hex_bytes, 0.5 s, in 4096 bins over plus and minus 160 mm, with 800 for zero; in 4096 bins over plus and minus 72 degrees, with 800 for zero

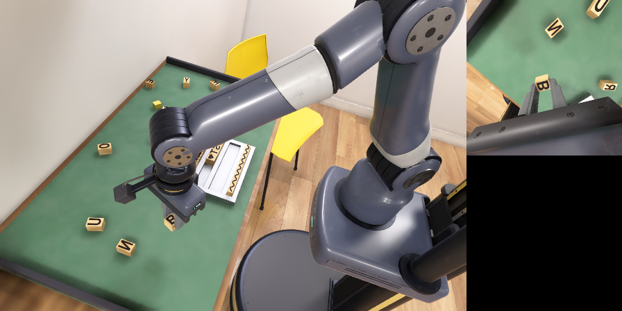R -39 530 304, 0 100 0, -76 0 65, 23. Base. Camera 627, 11 73 67, 99 -15 0

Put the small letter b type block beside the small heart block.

4F19537FC8017FDDAADF4800800800
